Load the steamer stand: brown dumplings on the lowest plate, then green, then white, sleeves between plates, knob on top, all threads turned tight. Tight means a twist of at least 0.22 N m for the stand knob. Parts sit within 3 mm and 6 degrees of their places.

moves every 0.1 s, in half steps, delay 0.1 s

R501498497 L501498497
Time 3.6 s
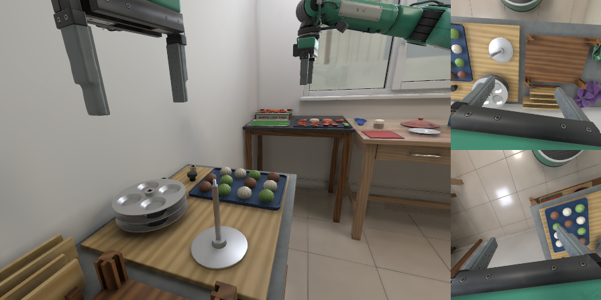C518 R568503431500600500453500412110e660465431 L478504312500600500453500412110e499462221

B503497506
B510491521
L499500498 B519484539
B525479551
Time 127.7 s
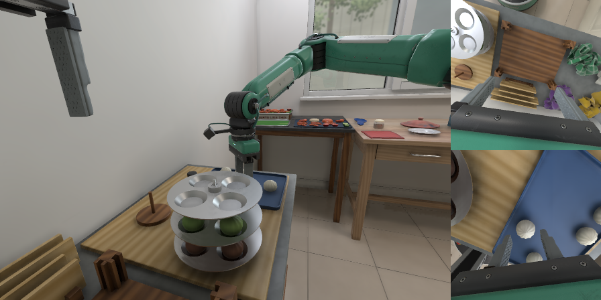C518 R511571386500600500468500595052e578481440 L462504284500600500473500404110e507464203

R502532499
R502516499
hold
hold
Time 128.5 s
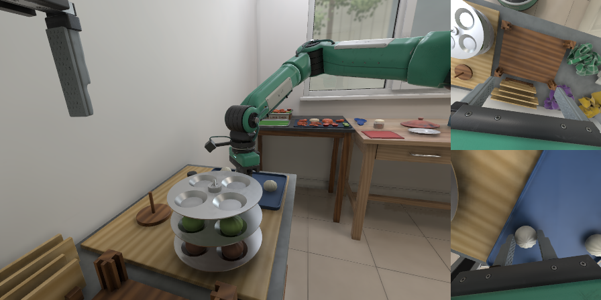C518 R510577386500600500468500595038e577483440 L462504284500600500473500404110e507464203

hold
R502494499
R502486499
R501472497
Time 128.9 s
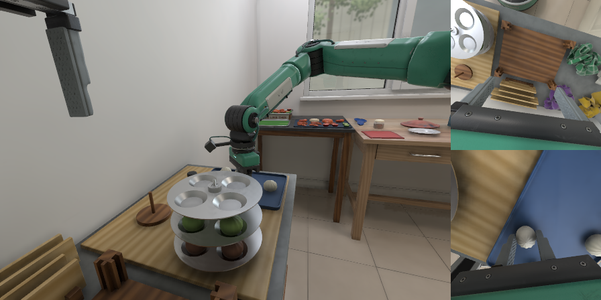C518 R510576386500600500468500595036e577483440 L462504284500600500473500404110e507464203

R501462497
R502472499
hold
hold
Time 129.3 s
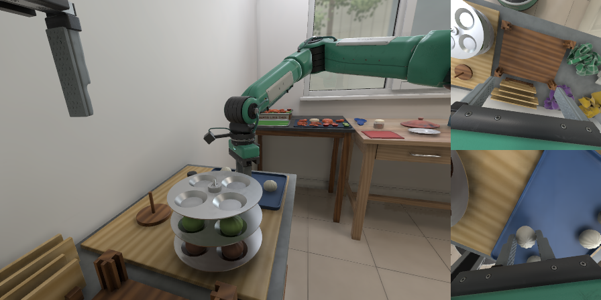C518 R510571386500600500468500595036e578481440 L462504284500600500473500404110e507464203

hold
hold
R502472499502498499500
R500442496502494499500
R495418485500488500500e500462491
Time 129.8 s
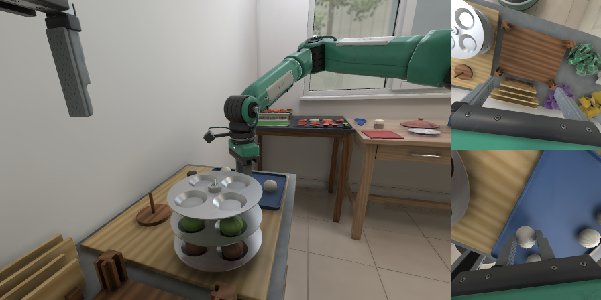C518 R510567386500600500467500595036e579478440 L462504284500600500473500404110e507464203

R490408472500484500500e490458483
R480412454500482500500e474460472
R470422439500480500500
R465436426500480500500
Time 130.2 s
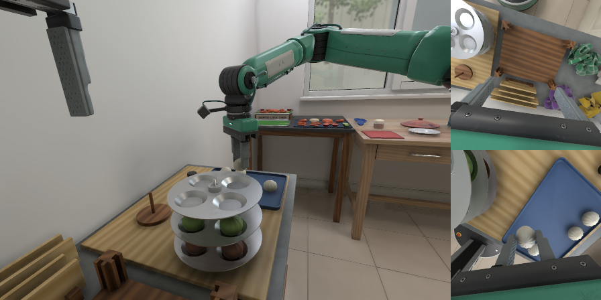C518 R507549379500600500456500590036e575469435 L462504284500600500473500404110e507464203

R462448416500480500500
R461460412500480500500
R458468411500480500500e434486431
R459474409500482500500e436488426
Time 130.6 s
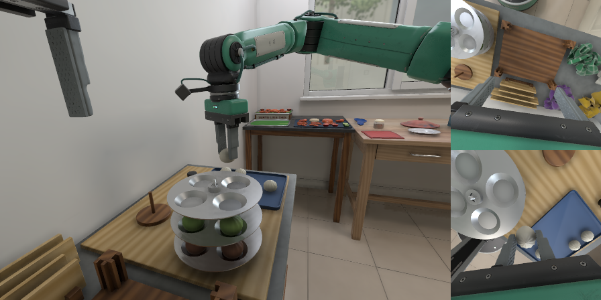C518 R497538361500600500443500582036e562465422 L462504284500600500473500404110e507464203

R458476407500482500500e439492422
R456478408500480500500
R457482410498480501500
R466508423499482503500
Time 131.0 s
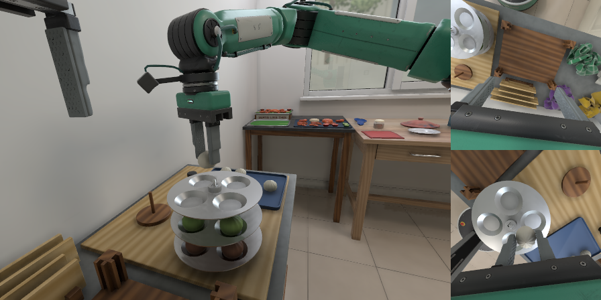C518 R487533341501600500432500573036e549464405 L462504284500600500473500404110e507464203

R475536445501484502500
R488548473
R497542493
R503524503498500501500
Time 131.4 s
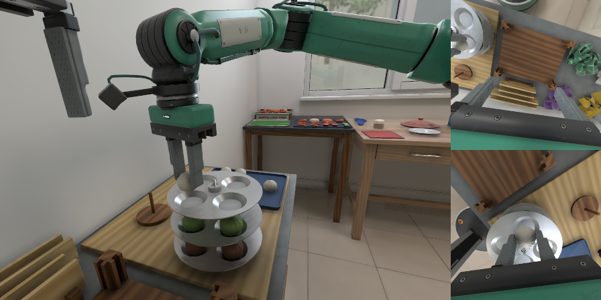C518 R482541331501600501425500566036e543469398 L462504284500600500473500404110e507464203

hold
hold
hold
hold
